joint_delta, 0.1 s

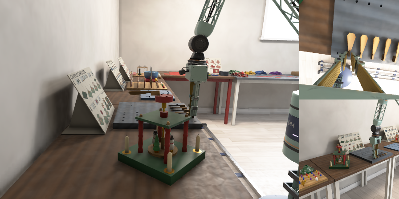R joints 5 38 125 -4 17 -3, 646 -63 71, 0 -2 -100, 2 -100 2, 17. Torso joints 149. Camera 917 1035 381, -4 -97 -22, -100 3 3

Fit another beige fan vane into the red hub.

R496513502477486527500
